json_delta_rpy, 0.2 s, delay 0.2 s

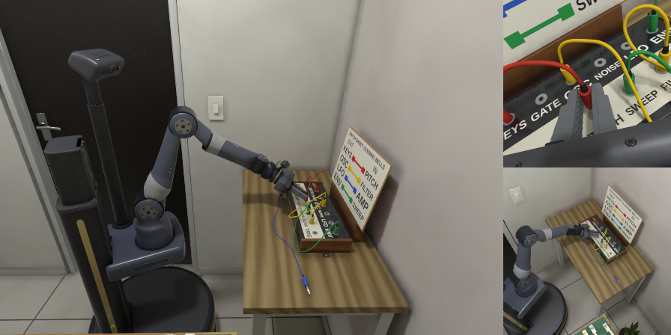R 625 -243 100, 62 -64 -45, -72 -70 0, 13. Base. Camera 18 -983 696, 39 80 -46, 90 -43 3

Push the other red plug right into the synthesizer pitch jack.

{"arm": {"position": {"x": -0.1, "y": -0.3, "z": -13.8}, "grip": 0.00}}
